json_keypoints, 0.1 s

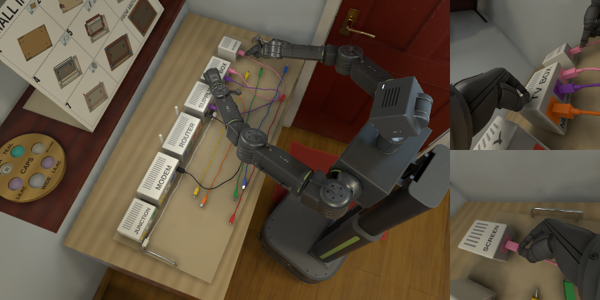R 725 -252 54, 60 46 -66, 27 -89 -37, 0, tips 13 35 102, 14 45 104, 5 37 57, -8 35 50, -18 34 45. L 739 -35 86, 41 -27 -87, -73 47 -49, 0, tips 14 -43 99, 13 -51 106, 5 -37 59, -8 -34 53, -18 -33 48. Base. Camera 126 672 1397, 25 -33 -91, -76 -64 3
{"right": {"points": [652.8, -307.2, 132.7, 721.9, -243.2, 57.6, 727.3, -261.0, 50.2], "thumb": [12.9, 35.0, 102.5], "index": [14.0, 44.9, 103.8], "middle": [4.9, 37.0, 57.3], "ring": [-8.2, 34.6, 50.3], "little": [-18.2, 34.2, 45.5]}, "left": {"points": [689.3, -2.9, 190.0, 731.5, -30.2, 80.7, 746.2, -39.6, 90.5], "thumb": [13.7, -42.9, 98.7], "index": [12.9, -50.9, 106.3], "middle": [5.4, -36.8, 59.4], "ring": [-8.2, -34.1, 52.8], "little": [-17.7, -33.0, 47.8]}, "base": [0.0, 0.0, 0.000]}

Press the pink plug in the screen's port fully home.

{"right": {"points": [660.8, -305.1, 131.9, 729.7, -240.7, 57.1, 735.2, -258.4, 49.5], "thumb": [12.9, 36.4, 102.0], "index": [14.2, 43.1, 103.3], "middle": [4.9, 36.9, 57.3], "ring": [-8.4, 34.6, 49.6], "little": [-18.0, 34.2, 45.5]}, "left": {"points": [691.0, -5.3, 170.3, 730.9, -31.0, 59.6, 746.0, -40.7, 69.2], "thumb": [12.7, -30.7, 103.9], "index": [13.8, -46.2, 104.4], "middle": [5.4, -36.7, 58.7], "ring": [-8.2, -34.2, 52.4], "little": [-17.5, -33.1, 47.7]}, "base": [-0.1, 0.0, 0.000]}
